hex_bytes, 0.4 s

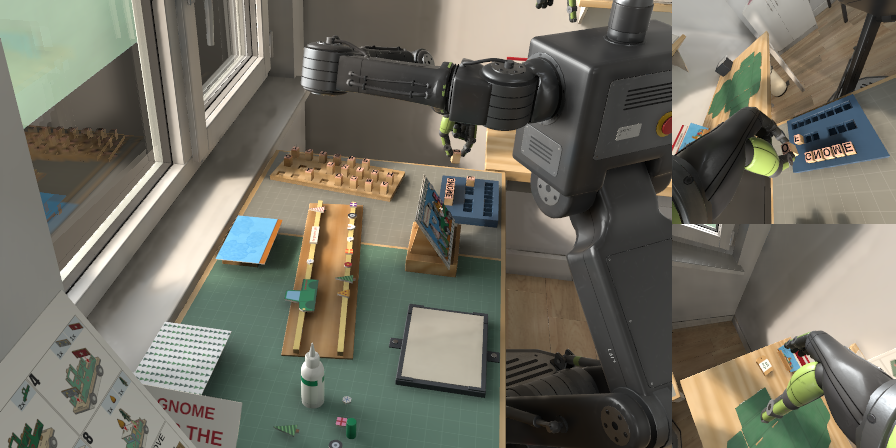R 517 489 1667, 0 100 0, -39 0 92, 96, tips 15 -12 123, 21 106 124, 4 106 125, -13 107 122, -28 104 102. L 278 745 1448, -1 100 1, -100 0 -7, 4, tips 15 -34 124, 16 -62 125, 7 -45 63, -10 -42 57, -22 -41 51. Base. Camera 853, 0 55 84, 100 -1 0

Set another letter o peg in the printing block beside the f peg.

7F58038038008008000008008008008008008008008008008008008008008008008C665D9927F8810AE7FFF800800800800800800800800800800800800800800800800800800
